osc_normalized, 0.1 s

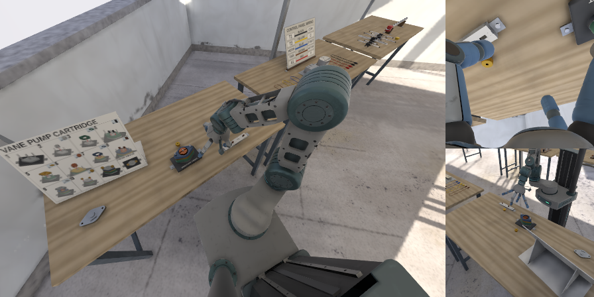R 449 -35 119, 42 -4 -91, 81 46 35, 96, tips 0 -55 158, 124 0 138, 0 59 158, -124 0 138. Base. Camera 3 133 719, 51 -23 -83, -41 -91 0

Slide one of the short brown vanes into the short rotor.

[-0.015, -0.134, -0.047, 0.001, 0.057, -0.084, 0.05, 0.000, 0.021, -0.006, 0.000, 0.000, 0.000, 0.000, -0.017, -0.006, 0.000, 0.000, 0.000, 0.000, 0.000, 0.000]
